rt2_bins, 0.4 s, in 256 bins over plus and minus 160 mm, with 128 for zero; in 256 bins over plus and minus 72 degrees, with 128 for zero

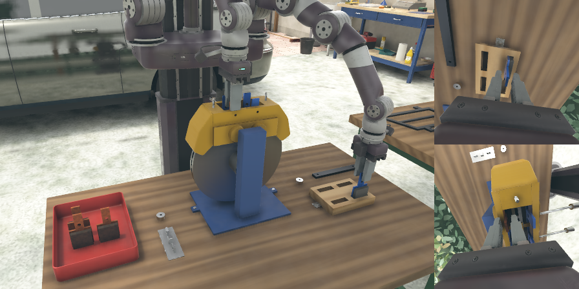R 399 -30 1051, 1 0 -100, -100 -1 -1, 22. L 519 376 806, 1 0 -100, 100 1 1, 24. Base. Camera 1196 -398 1377, -82 33 -46, 37 93 1

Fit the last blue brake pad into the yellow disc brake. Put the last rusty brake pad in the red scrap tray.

0 128 128 128 128 128 128 255 128 128 127 128 128 128 255 128 128 128
